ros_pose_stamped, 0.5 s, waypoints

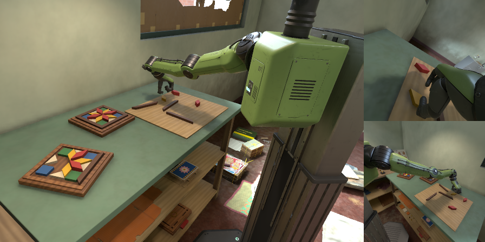R 327 -727 47, -3 1 -100, -80 -60 2, 17, tips 17 25 106, 17 70 108, 6 44 74, -10 40 66. Base. Camera 412 600 572, -13 -87 -47, -99 11 9
pose: {position: {x: 0.3267, y: -0.7270, z: 0.0465}, orientation: {x: 0.893, y: -0.449, z: -0.015, w: 0.001}}
gripper: {position: 0.0169}
thumb: {thumb_x: 0.0167, thumb_y: 0.0247, thumb_z: 0.1061}
index: {index_x: 0.0168, index_y: 0.0696, index_z: 0.1082}
middle: {middle_x: 0.0062, middle_y: 0.0438, middle_z: 0.0743}
ring: {ring_x: -0.0097, ring_y: 0.0402, ring_z: 0.0657}
base: {forward: 0.0000, left: 0.0000, turn_left: 0.000}

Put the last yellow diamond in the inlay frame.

pose: {position: {x: 0.3331, y: -0.7233, z: 0.0336}, orientation: {x: 0.900, y: -0.436, z: -0.012, w: 0.003}}
gripper: {position: 0.0215}
thumb: {thumb_x: 0.0167, thumb_y: 0.0217, thumb_z: 0.1061}
index: {index_x: 0.0168, index_y: 0.0721, index_z: 0.1072}
middle: {middle_x: 0.0062, middle_y: 0.0441, middle_z: 0.0738}
ring: {ring_x: -0.0097, ring_y: 0.0402, ring_z: 0.0658}
